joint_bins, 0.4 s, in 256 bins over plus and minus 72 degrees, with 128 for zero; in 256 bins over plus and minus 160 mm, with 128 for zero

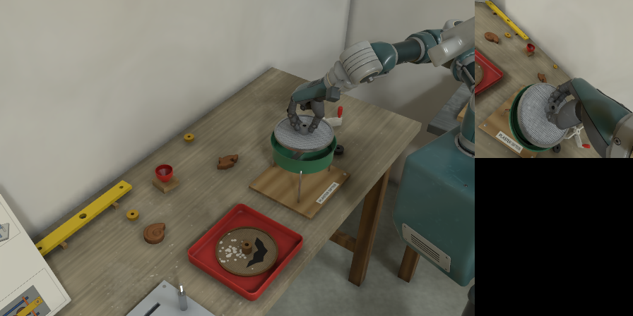R joints 93 38 -79 127 -115 83 -115, 456 9 185, 1 0 -100, 91 41 1, 15, tips 14 32 124, 23 63 125, 6 62 125, -10 43 56, -22 42 51. Torso joints 589. Base. Camera -253 721 935, 62 -44 -65, -60 -80 -2

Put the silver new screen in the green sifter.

124 128 125 129 122 126 129 1 128 128 128 128 128 128 128 128 128 128 128 128 128 128 128 128 128 128 128
